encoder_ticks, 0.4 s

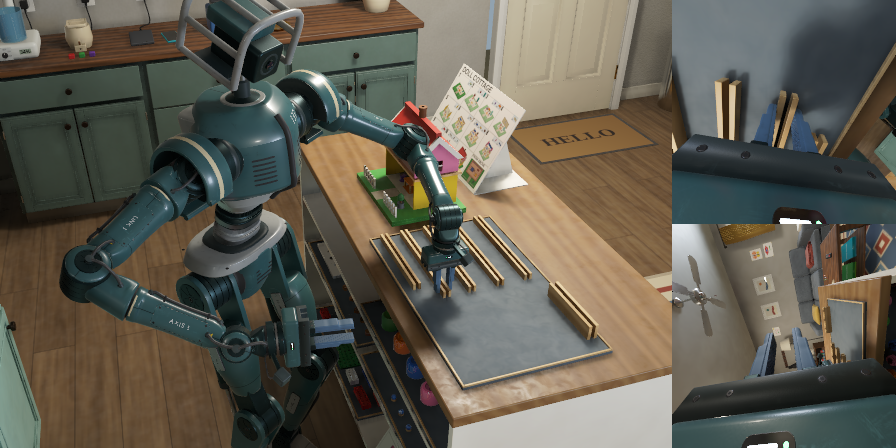R joints 38 84 -67 109 42 29 -61, 489 -287 275, 74 68 -1, -1 0 -100, 24. L joints 47 45 -70 94 -120 80 7, 440 234 24, 0 -1 -100, -63 -78 0, 22. Torso joints 470. Base. Camera 1095 -1196 1213, -48 69 -54, 83 55 -2
2482,3001,1285,3289,2529,2373,1359,24,2583,2564,1251,3121,685,2957,2128,22,470,0,0,2048

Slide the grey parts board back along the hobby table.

2483,3000,1285,3289,2529,2371,1359,24,2609,2567,1267,3012,723,2938,2018,0,470,0,0,2048
